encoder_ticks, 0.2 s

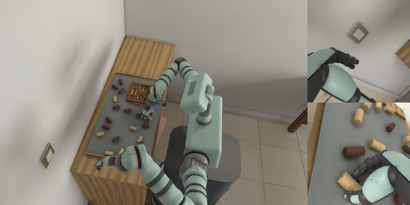R joints 42 74 -48 138 83 -77 42, 349 -194 32, -14 -18 -97, 60 77 -23, 29, tips 12 19 105, 18 60 105, 4 61 106. L joints 29 125 18 103 147 -98 59, 404 354 454, 0 0 -100, -100 0 0, 81, tips 13 10 103, 18 -89 104, 3 -90 105. Torso joints 205. Base. Camera 242 696 1367, 6 -60 -80, -98 -18 7
2524,2887,1505,3619,2997,1170,2523,29,12,19,105,18,60,105,4,61,106,2379,3467,2257,3216,3718,935,2717,81,13,10,103,18,-89,104,3,-90,105,205,0,0,2048

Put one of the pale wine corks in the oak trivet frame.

2506,2880,1503,3613,2969,1185,2514,20,12,24,105,18,55,105,4,55,106,2380,3467,2257,3217,3718,934,2717,81,13,10,103,18,-89,104,3,-90,105,205,0,0,2048
